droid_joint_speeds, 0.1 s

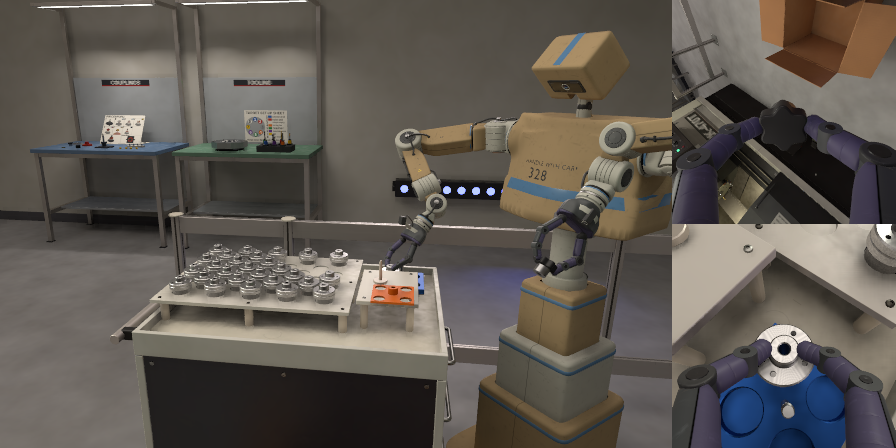R joints 83 53 -125 123 -21 -62 -138, 430 -311 78, 69 -6 -72, -8 -100 0, 20, tips 0 -18 145, 0 18 146. L joints 118 42 -112 130 -68 -31 148, 475 251 273, 70 -4 -71, -63 43 -65, 33, tips 0 25 145, 0 -25 146. Torso joints 567. Base. Camera 1347 832 623, -51 -82 -27, -85 53 0

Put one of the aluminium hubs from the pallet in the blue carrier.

[-0.06, -0.07, -0.01, -0.06, 0.08, -0.02, -0.02, 0.96, 0.000, 0.000, 0.000, 0.000, 0.000, 0.000, 0.00, 0.00, 0.00, 0.00, 0.00, 0.00, 0.00, 0.86, 0.000, 0.000, 0.000, 0.000, 0.000, 0.000, 0.000, 0.000, 0.000, 0.00]
